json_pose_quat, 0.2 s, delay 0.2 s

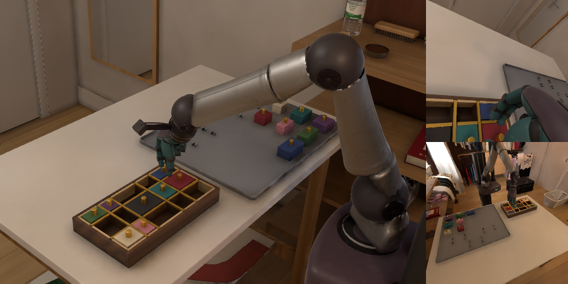R 560 51 102, -1 2 -100, 75 -66 -2, 27, tips 15 26 124, 24 67 125, 6 68 125, -10 40 65, -22 40 58. Base. Camera -55 990 880, 39 -75 -53, -87 -50 6
{"arm": {"position": [0.560, 0.051, 0.102], "rotation": [0.011, -0.912, -0.411, 0.000], "gripper": 0.027, "thumb": [0.015, 0.026, 0.124], "index": [0.024, 0.067, 0.125], "middle": [0.006, 0.068, 0.125], "ring": [-0.010, 0.040, 0.065], "little": [-0.022, 0.040, 0.058]}, "base": [0.000, 0.000, 0.000]}

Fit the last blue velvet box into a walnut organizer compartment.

{"arm": {"position": [0.499, -0.077, 0.102], "rotation": [0.006, -0.952, -0.307, 0.004], "thumb": [0.015, 0.025, 0.124], "ring": [-0.010, 0.040, 0.066], "little": [-0.021, 0.039, 0.059]}}
